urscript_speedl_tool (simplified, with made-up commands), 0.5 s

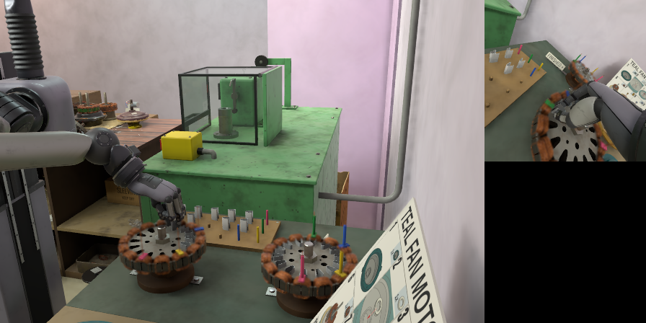R -149 363 751, 16 98 13, 94 -11 -34, 1, tips 13 30 104, 13 50 105, 5 37 59, -8 35 53. Base. Camera 449, -1 31 95, 100 3 0

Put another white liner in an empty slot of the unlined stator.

speedl(in_tool([0.000, 0.001, 0.003, 0.00, 0.00, 0.00]), a=5)
rq_move(255)
set_thumb([0.000, -0.004, 0.001])
set_index([-0.001, 0.004, 0.000])
set_middle([0.000, 0.000, 0.000])
set_ring([0.000, 0.000, 0.000])
set_base([0.000, 0.000, 0.000])
